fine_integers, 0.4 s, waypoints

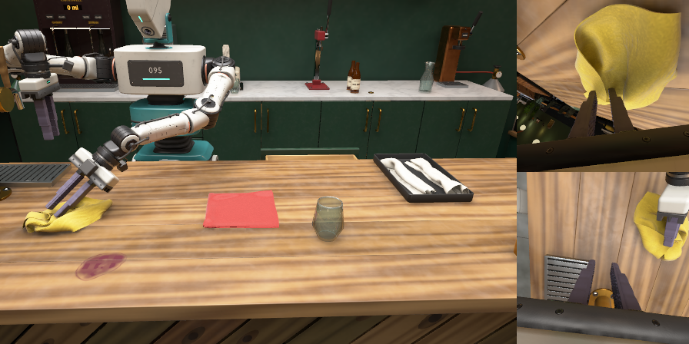R 516 -220 1111, 0 0 -100, 100 7 0, 29. L 700 -142 961, 46 -64 -61, 37 77 -52, 22. Base. Camera 1569 420 1463, -91 -2 -40, -3 100 1
51626,-22005,111108,-21346,-23008,20,2880,70016,-14157,96125,2651,23720,-8668,2223,0,0,0

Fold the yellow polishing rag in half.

51624,-22002,111107,-21347,-23006,19,2880,69995,-15310,96210,2642,23716,-8658,2223,-6,-2,4
